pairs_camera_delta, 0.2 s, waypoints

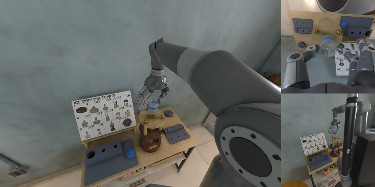R 74 48 577, -3 82 57, -94 17 -28, 53, tips 0 -39 176, 30 95 176, 0 37 178, -30 97 176. Base. Camera 811, 0 -81 -58

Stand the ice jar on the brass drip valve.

position x=+1 y=+2 z=+3 grip=-15 thumb thumb_x=+0 thumb_y=+14 thumb_z=-3 index index_x=+0 index_y=+0 index_z=+0 middle middle_x=+0 middle_y=-22 middle_z=-6 ring ring_x=+0 ring_y=+0 ring_z=+0 | base forward=+0 left=+0 turn_left=+0.0
